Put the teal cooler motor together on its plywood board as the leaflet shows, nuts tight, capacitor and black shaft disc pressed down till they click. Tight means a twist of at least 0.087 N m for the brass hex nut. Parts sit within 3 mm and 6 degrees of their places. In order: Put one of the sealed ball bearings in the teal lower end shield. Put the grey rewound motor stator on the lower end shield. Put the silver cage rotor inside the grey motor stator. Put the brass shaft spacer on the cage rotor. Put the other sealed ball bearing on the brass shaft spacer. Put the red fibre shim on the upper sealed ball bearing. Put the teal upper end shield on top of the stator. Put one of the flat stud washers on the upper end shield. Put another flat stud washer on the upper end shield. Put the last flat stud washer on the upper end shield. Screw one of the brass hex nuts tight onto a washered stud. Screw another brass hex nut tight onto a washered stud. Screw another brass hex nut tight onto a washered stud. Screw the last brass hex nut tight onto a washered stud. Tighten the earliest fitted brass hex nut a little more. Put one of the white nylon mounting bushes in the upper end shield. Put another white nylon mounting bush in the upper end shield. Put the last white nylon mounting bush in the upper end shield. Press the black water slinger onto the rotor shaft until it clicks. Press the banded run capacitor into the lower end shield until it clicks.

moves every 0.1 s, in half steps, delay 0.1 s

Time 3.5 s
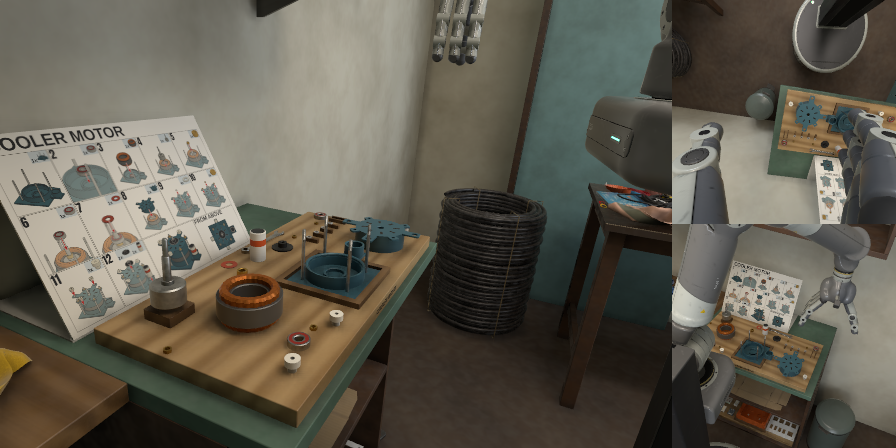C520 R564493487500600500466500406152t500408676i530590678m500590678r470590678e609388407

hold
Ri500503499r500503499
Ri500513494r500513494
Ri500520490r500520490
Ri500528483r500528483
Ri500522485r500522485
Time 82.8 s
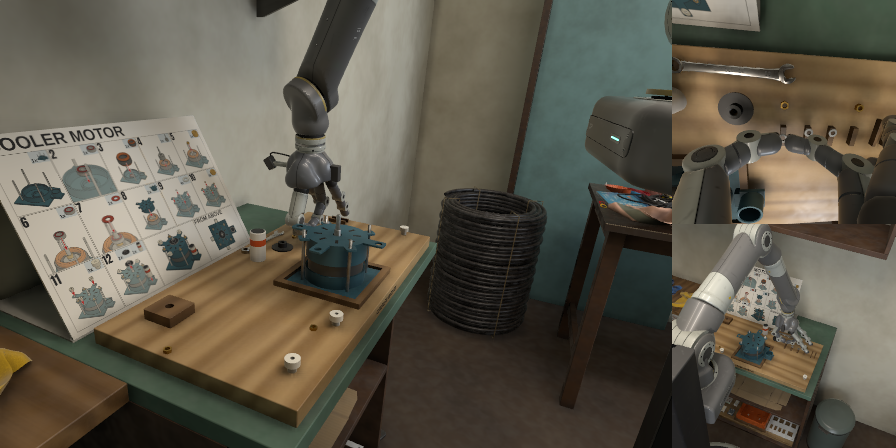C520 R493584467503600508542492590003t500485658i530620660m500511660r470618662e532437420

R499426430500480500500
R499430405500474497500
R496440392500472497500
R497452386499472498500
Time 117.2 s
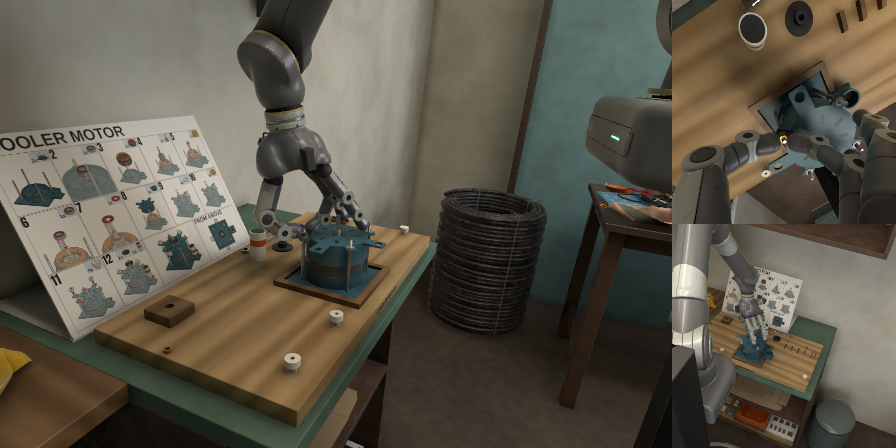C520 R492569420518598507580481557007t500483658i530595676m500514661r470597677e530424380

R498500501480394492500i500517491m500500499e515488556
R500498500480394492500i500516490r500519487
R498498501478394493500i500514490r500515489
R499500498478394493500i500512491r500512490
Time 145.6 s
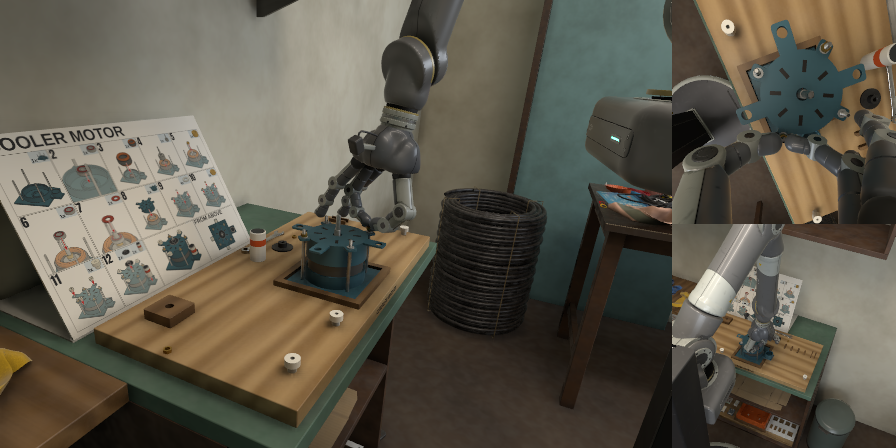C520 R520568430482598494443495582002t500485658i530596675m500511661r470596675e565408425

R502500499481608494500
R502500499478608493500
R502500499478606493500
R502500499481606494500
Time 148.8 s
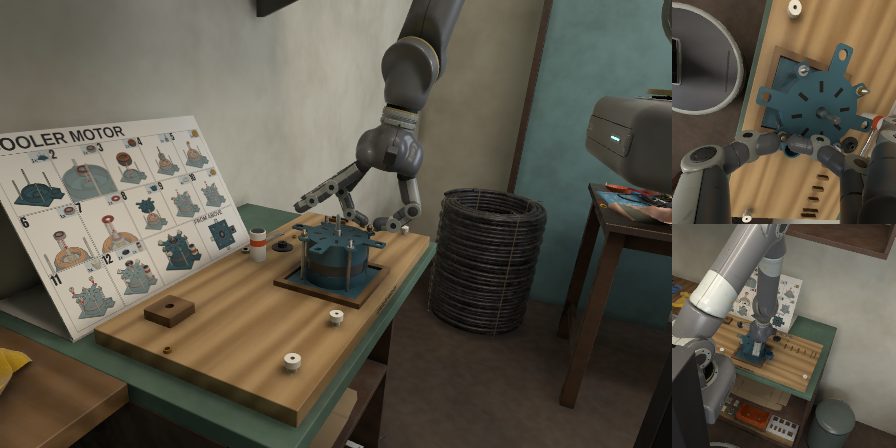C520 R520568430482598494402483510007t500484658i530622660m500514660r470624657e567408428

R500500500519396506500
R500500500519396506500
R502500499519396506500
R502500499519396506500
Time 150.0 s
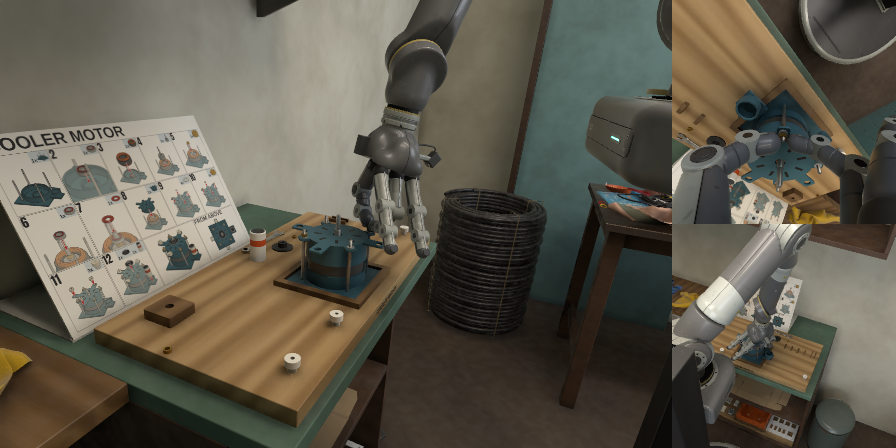C520 R520568429482598494535501406007t500484658i530622659m500514660r470624658e576412439

Rt500505500i500503497m500495500
R502500499500502497500
R502500499498512497500t500505500m500495500
R502500499493528497500t500501498i500503497m500497498
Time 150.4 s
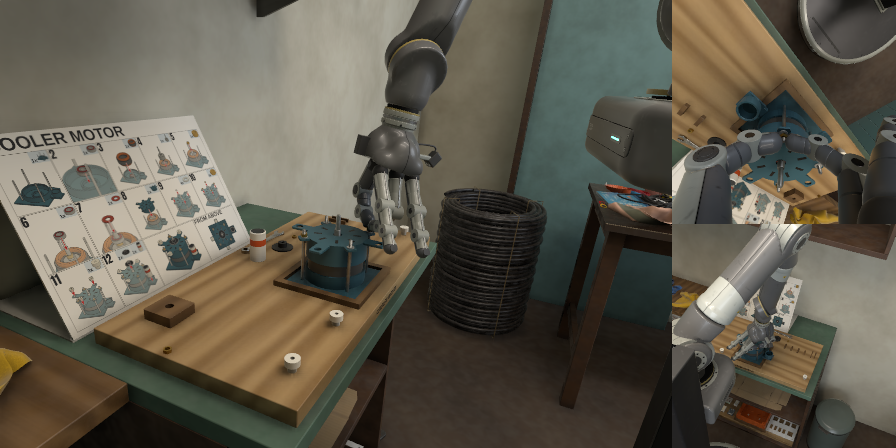C520 R520568429482598494534500406003t500486659i530622660m500512661r470624658e576412439

R502502499488562497500t500504496i500501499m500492495r500498501
R499502498484594494500t500507494i500497503m500488492r500494505
R499500498483610493500t500509495i500493505m500487492r500491507
R500500500480612492500i500492506m500486492r500493506
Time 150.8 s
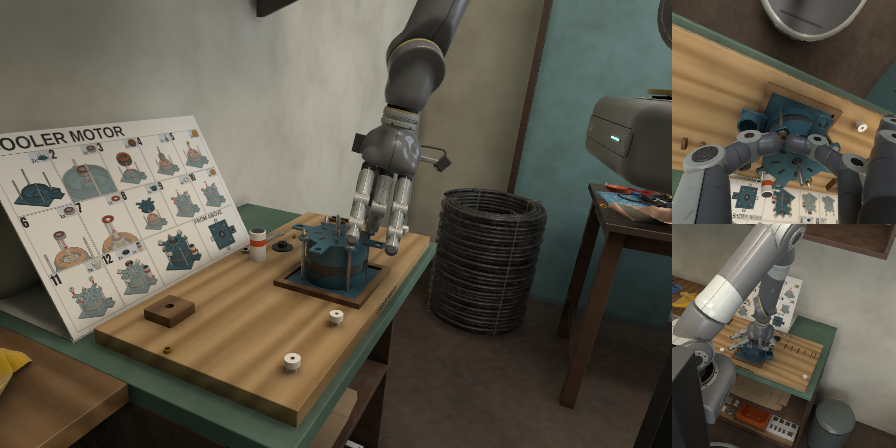C520 R520568429482598494479490403002t500485658i530619662m500511661r470617664e574411436

R500500500480610492500i500492506r500495504
R498500501480610492500i500492505r500497502
R498500501481610494500i500492505m500485491
R498500501481610494500
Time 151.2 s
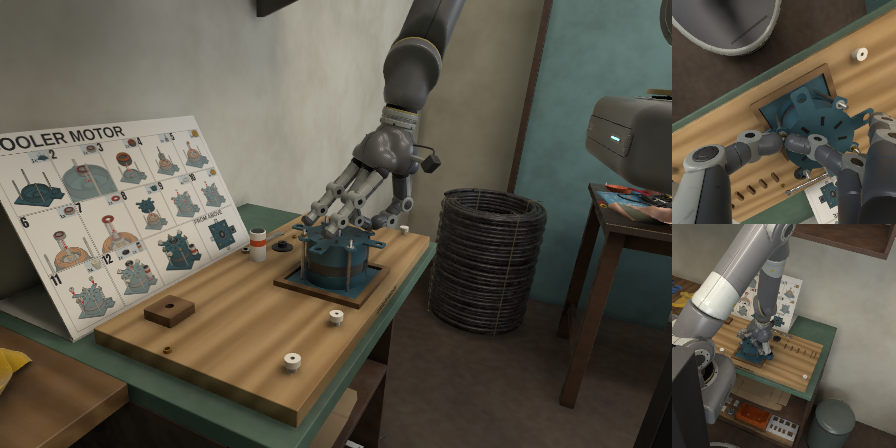C520 R520568429483598494413482455002t500486658i530608670m500512661r470609670e569409431

R501502502481608494500i500494504
R501502502481608494500
R501502502480610492500
R501502502478610493500i500499500r500502499
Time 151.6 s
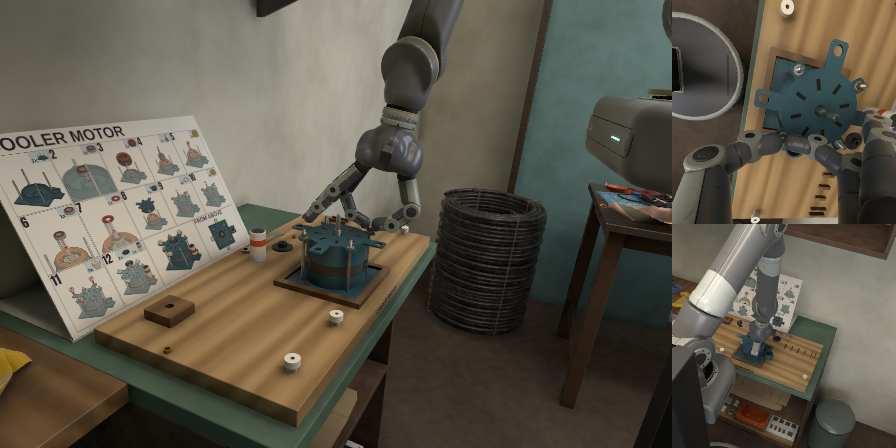C520 R520568430483598494409486538002t500486658i530602674m500512661r470606672e566408427

R501502502481610494500i500501499
R503502500481610494500
R503502500481610494500i500498501
R503502500480610492500
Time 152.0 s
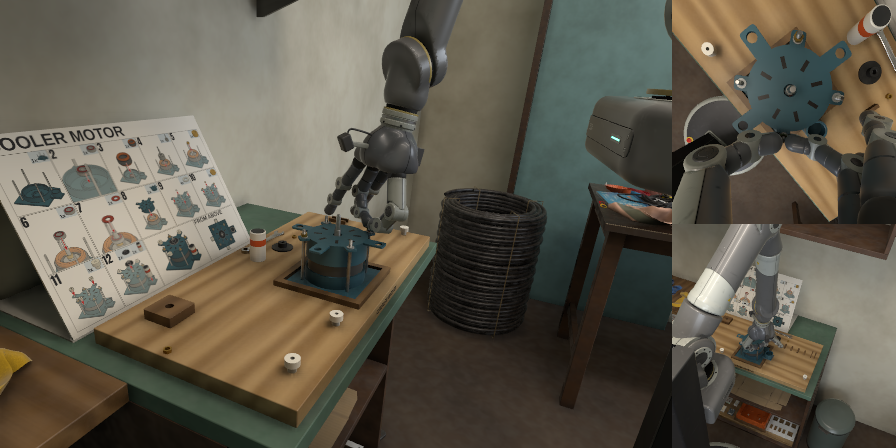C520 R520569430482598494469500595002t500486659i530602673m500511661r470608671e564407424

R503502500480610492500
R503502498480610492500
R503502498481610494500
R503502498481610494500
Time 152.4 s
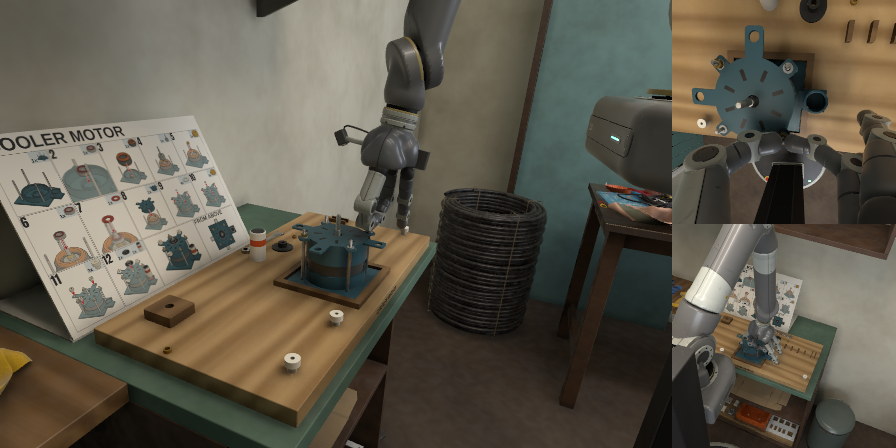C520 R520569430483598494551514585002t500485659i530600675m500511660r470608670e560407419

R500502497480608492500
R500502497480608492500
R500502497481610494500e478502469
R500502497481610494500
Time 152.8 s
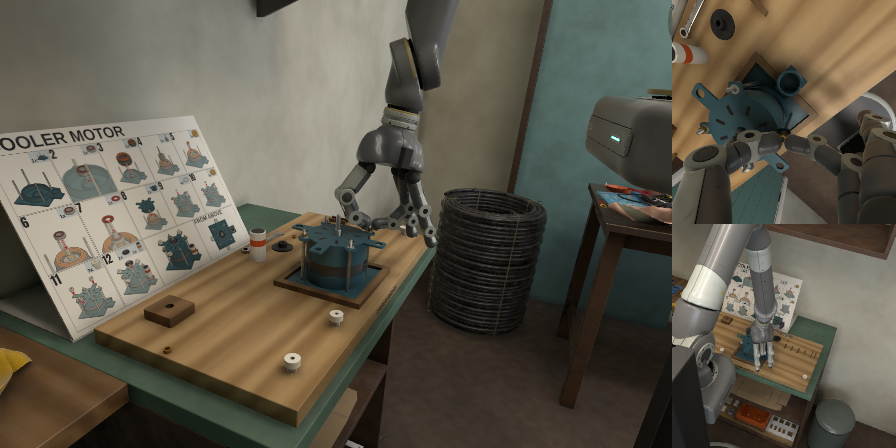C520 R520569430482598494597518514002t500485659i530599675m500511660r470608670e555407413

R499502498480610492500
R499502498480608492500e470506462
R499502498480606492500
R499502498483600493500
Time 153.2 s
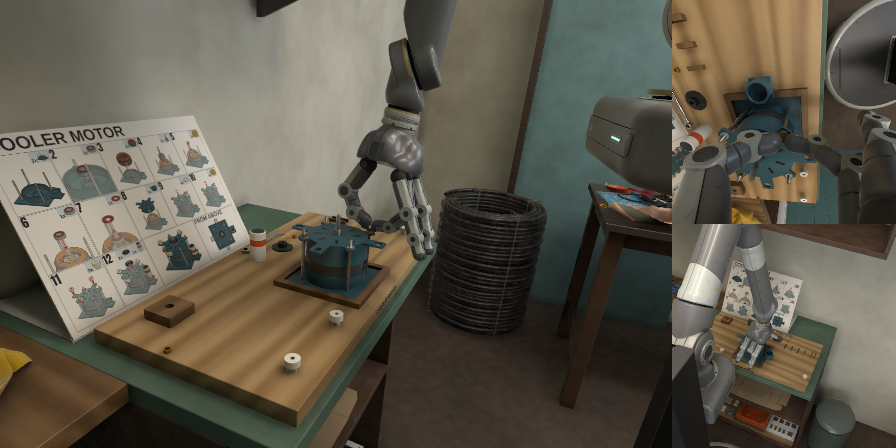C520 R520569429482598494575509434002t500485659i530599675m500511660r470608670e550408405

R499502498489564495500
R500502500496522498500
hold
hold
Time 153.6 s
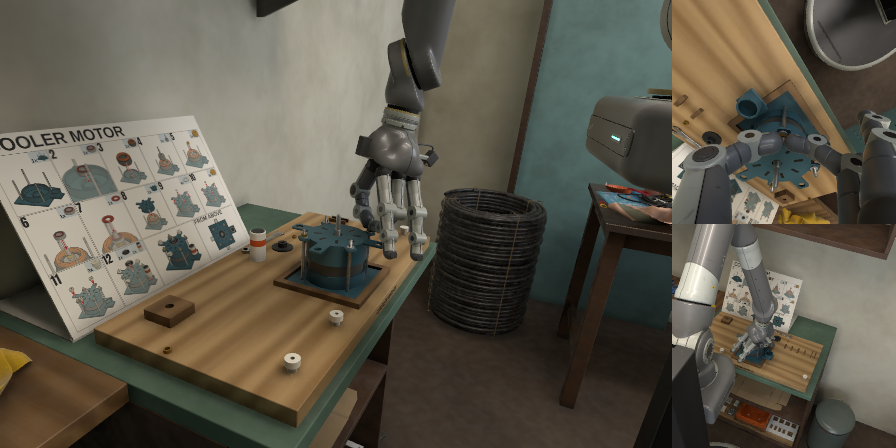C520 R520569429482598494543502410002t500486659i530599675m500511661r470608670e546409400

R500502500500496500500t500507495i500499500m500489493
R500502500501490502500t500503498m500496498
R500502500506472501500t500499500i500501500m500501500
R500502500510450503500t500498500i500501500m500502500
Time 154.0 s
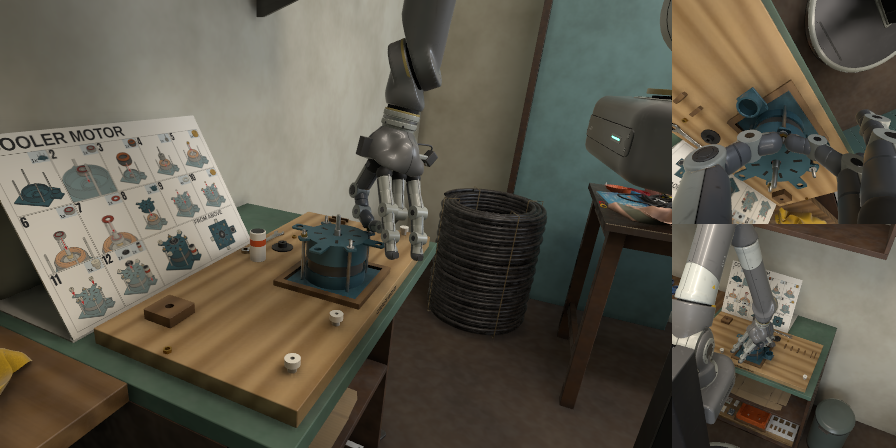C520 R520569429482598494548503412002t500485659i530598675m500511661r470608670e547409400

R500502500513424505500t500496500m500503500
R501502502516402506500t500497500e525494539
R501500502519392506500m500502500
R501498502520388508500i500501499r500501499
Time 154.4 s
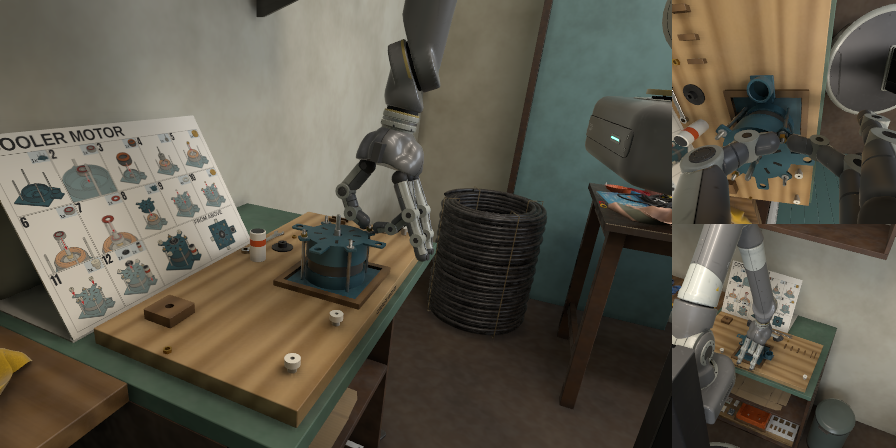C520 R520569430483598494590513458008t500482659i530600675m500514660r470608670e550408405

R500498500520388508500t500501500i500513492r500509494
R500500500519390506500i500519488r500513490
R500500500519390506500i500519487
R498500501517388507500t500501499r500509493
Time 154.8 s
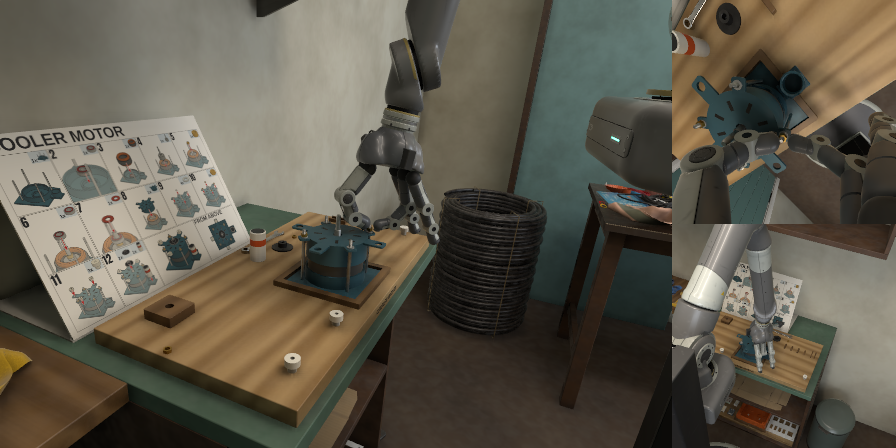C520 R520569430483598494589518543008t500483659i530614666m500515661r470617664e556407413

R498500501517388507500i500507494r500505495
R501500502520388508500i500504496r500504497
R500500500520390508500i500503497
R500500500519390506500i500504496
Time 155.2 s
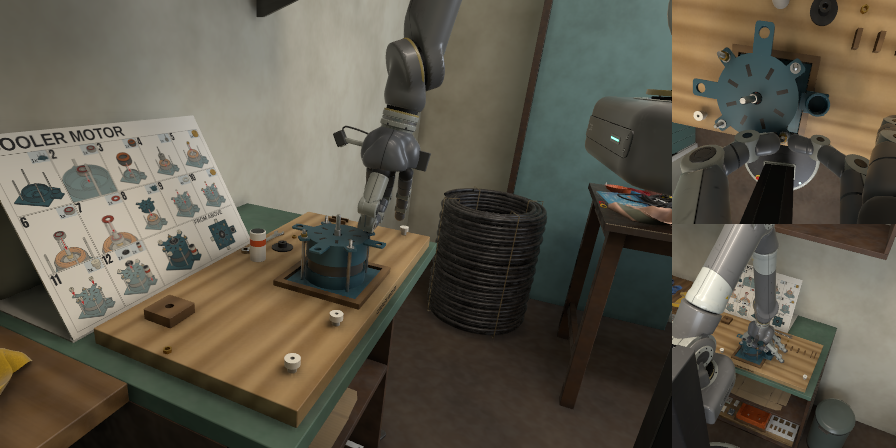C520 R520569430482598494523510597008t500483658i530621660m500515661r470624658e561407420

R499500498519390506500i500503497
R499500498519390506500
R500500500519390506500
R500498500519390506500i500503497
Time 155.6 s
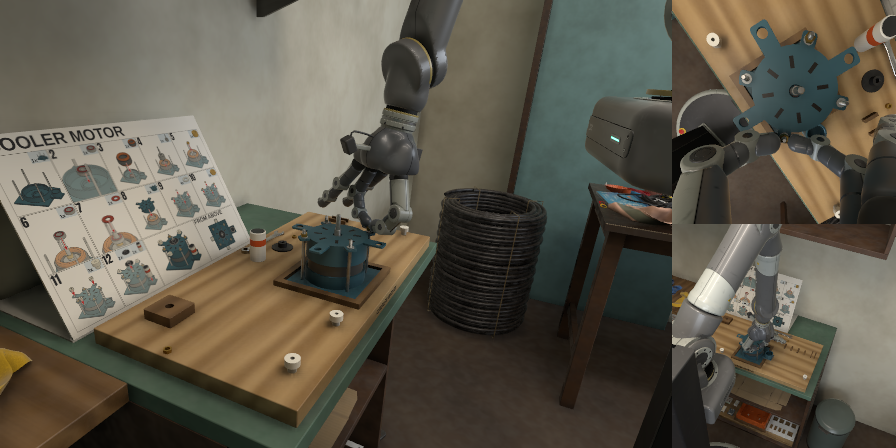C520 R520569429483598494441494581008t500484658i530619662m500515661r470624657e563408424

R500500500520390508500i500503497
R500500500520388508500i500503497
R500500500519388506500i500503497
R500500500519390506500i500503497
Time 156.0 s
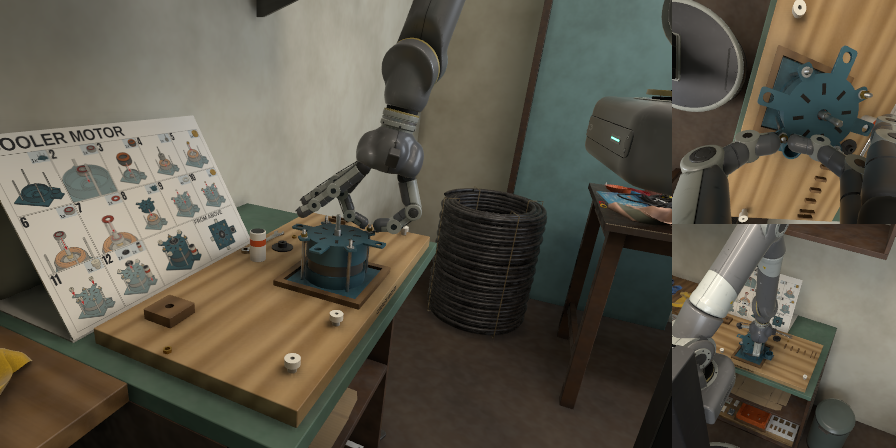C520 R520569429482598494402483506008t500484658i530617663m500515661r470624657e566408427

R500500500519390506500
R502500499519390506500i500505496
R502500499520390508500i500506495
R500500500520390508500
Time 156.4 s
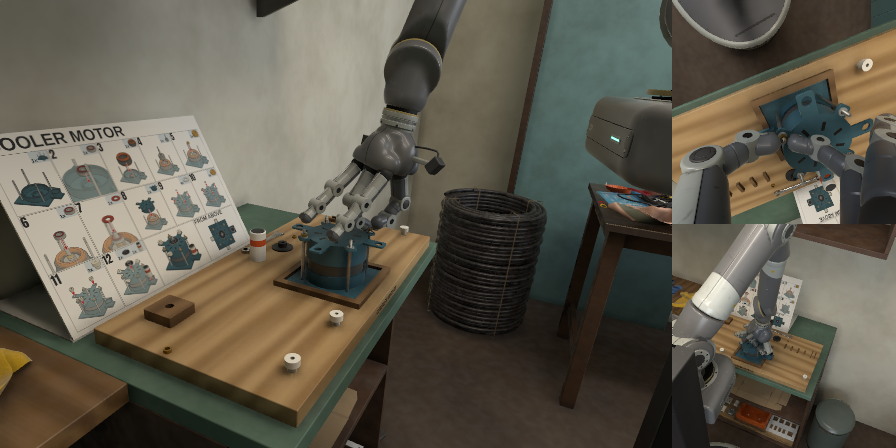C520 R520569429483598494433484427008t500484658i530617664m500515661r470624657e570409432

R500500500519390506500i500505496
R500500500519390506500i500505496
R501500502520390508500i500505496
R501500502520394508500i500503497
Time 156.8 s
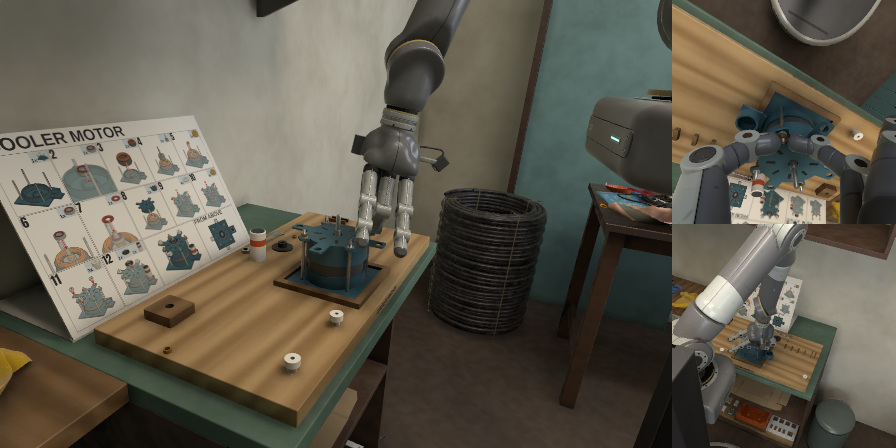C520 R520569429483598494513496401008t500484658i530622659m500515661r470624657e574412437

R500500500512432503500
R500500500504476502500
R500500500
hold
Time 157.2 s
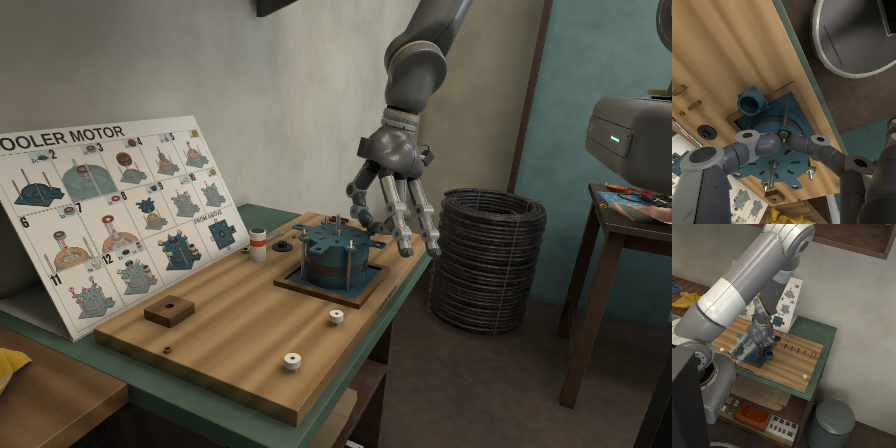C520 R520569430482598494552504415008t500484658i530624657m500515661r470624657e577413441

Rt500503500m500496499
Rt500505500m500494499
R500498500
Rt500499500m500499500
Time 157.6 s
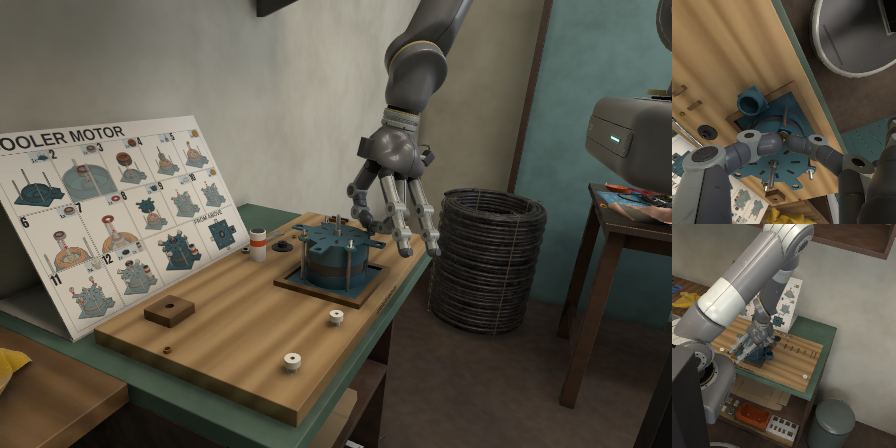C520 R520569429482598494551504414003t500485658i530624657m500512660r470624657e577413441

Rt500502498i500498502m500495497r500498501
Rt500505496i500493506m500491494r500495505
Rt500508494m500488492r500493506
R500500500499510498500t500508495i500492506r500492506
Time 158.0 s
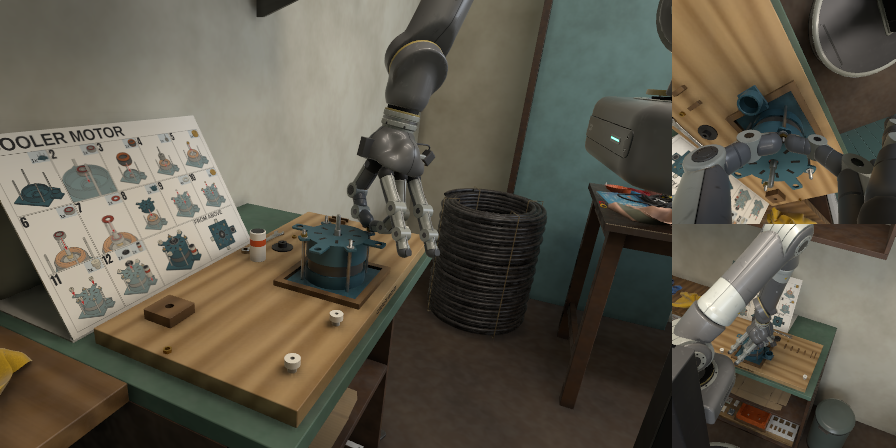C520 R520569429482598494551504414003t500485658i530621660m500511660r470621660e577413441

R500500500496526498500t500509495i500492506m500487493r500492506
R500500500489560495500i500492506r500492506
R499500498481594494500i500492505r500492505
R500500500480610492500i500492505m500486492r500492505
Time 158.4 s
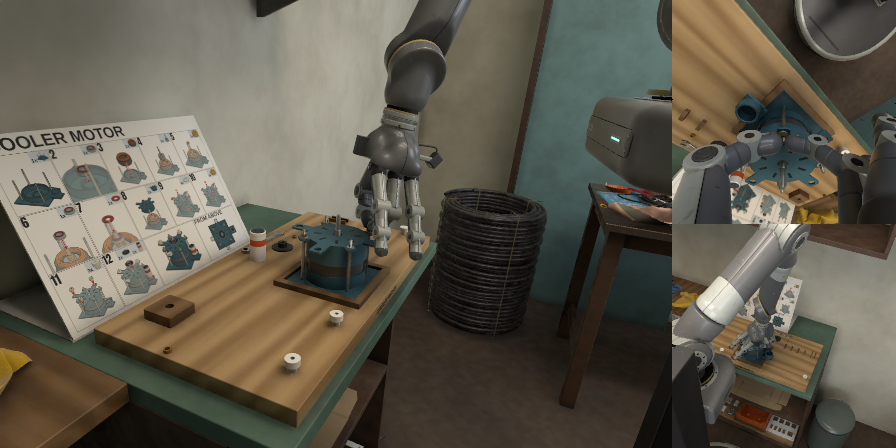C520 R520569429483598494520497402002t500486658i530612667m500511660r470612667e576412439

R499500498480612492500i500492505r500492505
R499500498480612492500i500492505r500492505
R500502500481612494500i500492504r500493504
R500502500481614494500
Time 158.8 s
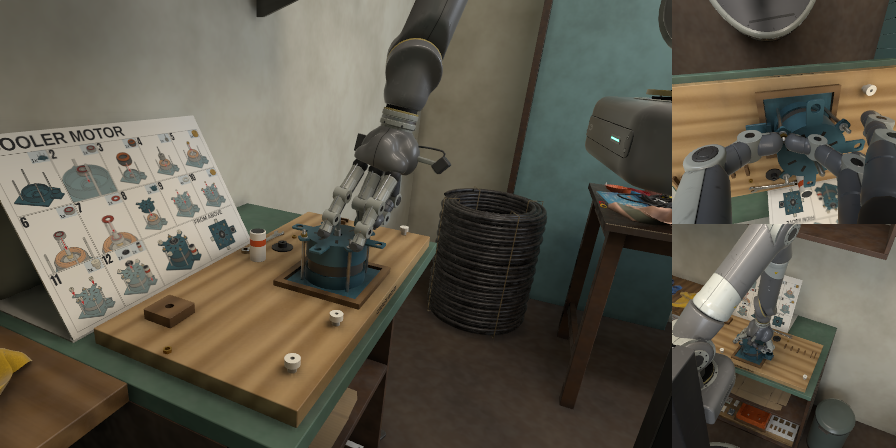C520 R520569429483598494438484423002t500486658i530602673m500512661r470602674e571410434

R500500500480612492500
R500502500478612493500i500496501r500498501
R500502500478612493500
R500502500480612492500
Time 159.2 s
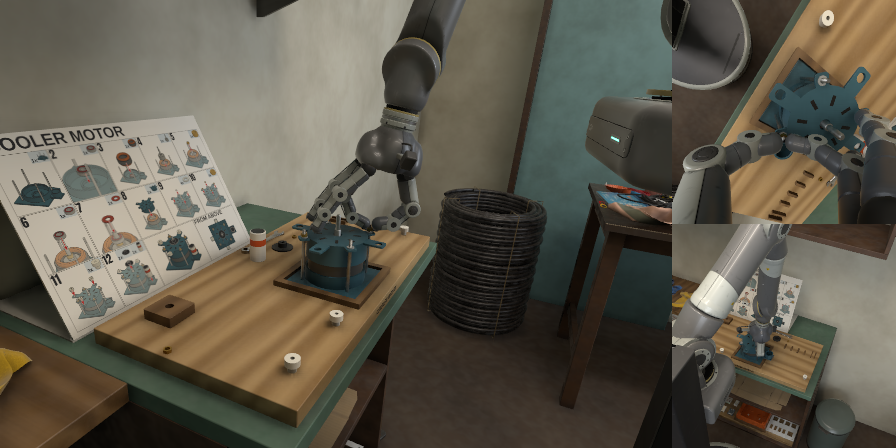C520 R520569430482598494402482501002t500486658i530595676m500512661r470598675e568409429

R500502500480612492500
R500502500481612494500
R501502502481612494500
R503502500480612492500
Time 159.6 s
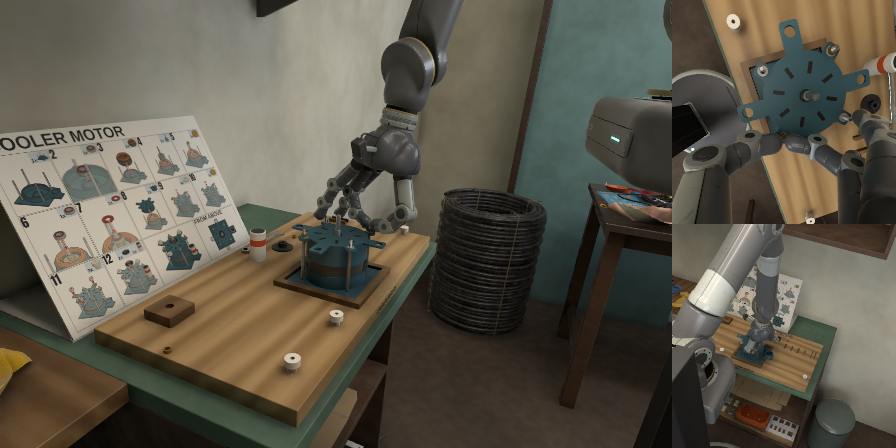C520 R520569430482598494438494578002t500486658i530594676m500511661r470598676e565408425

R502502499480612492500
R502502499480612492500
R502502499481612494500
R502502499481612494500
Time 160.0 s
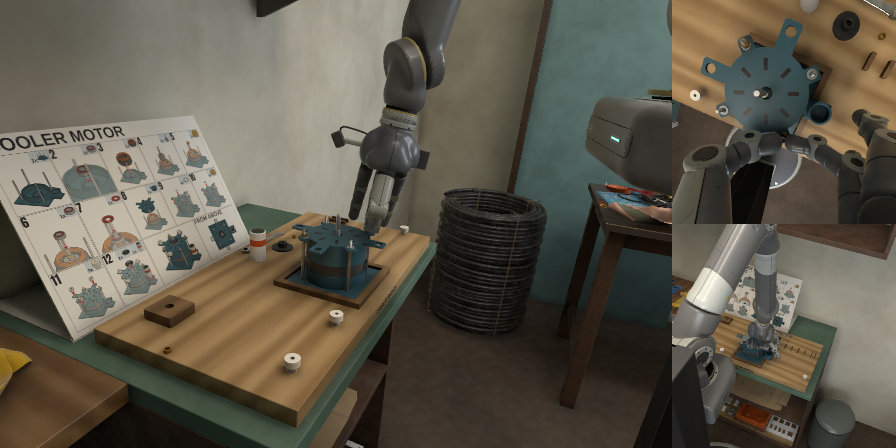C520 R520569430483598494520510597002t500485659i530594676m500511660r470598676e562407421

R502502499480612492500
R500502497478612493500
R500502497481610494500
R500502497480612492500e475502469
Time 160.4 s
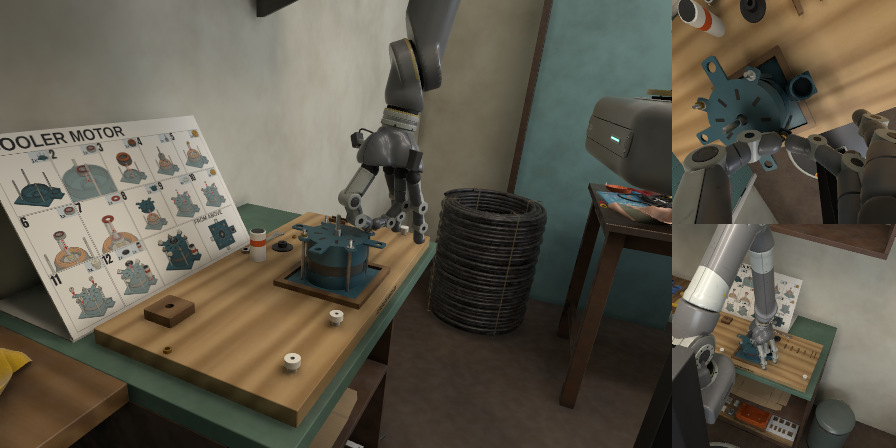C520 R520569430482598494587519545002t500485659i530594676m500511660r470598676e558407416

R500502497480612492500
R500502497480612492500
R499502498480610492500
R499502498480608492500
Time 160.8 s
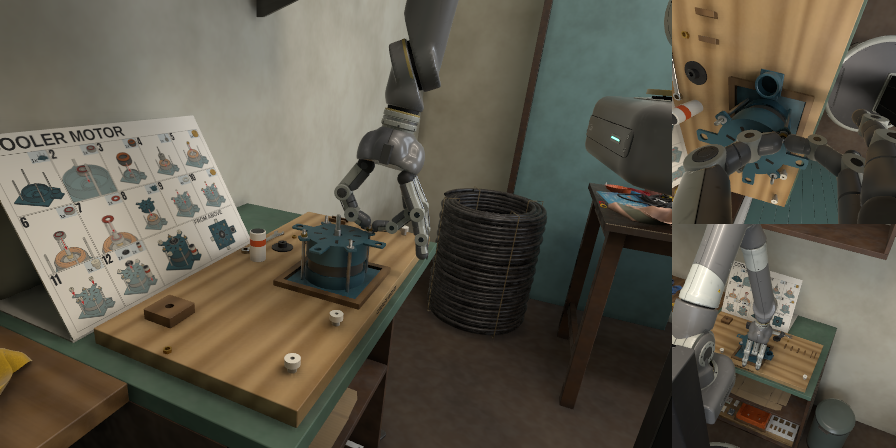C520 R520569429482598494590514459002t500485659i530594676m500511660r470598676e552407408

R499502498483602493500
R499502498488570497500
R500502500496528498500
hold
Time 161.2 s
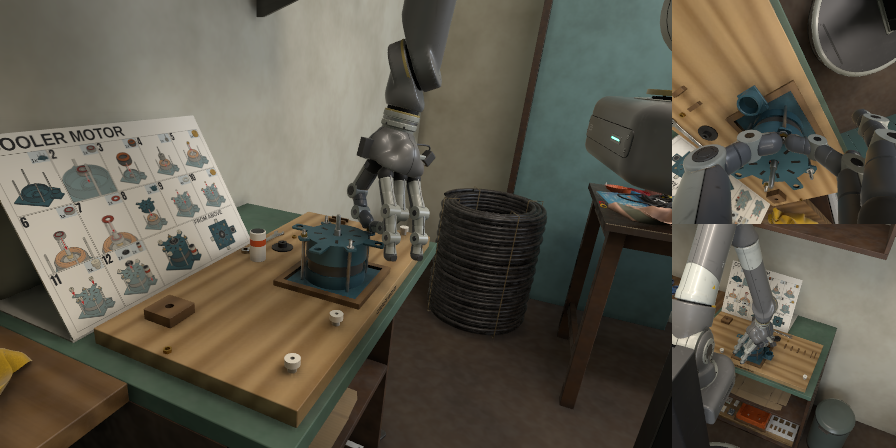C520 R520569429482598494549504413002t500486658i530594676m500511660r470598676e547409401

hold
R502502499500496500500t500508495m500488492
R500502500500490500500t500504498m500494497
R500502500504472502500t500499500m500501500
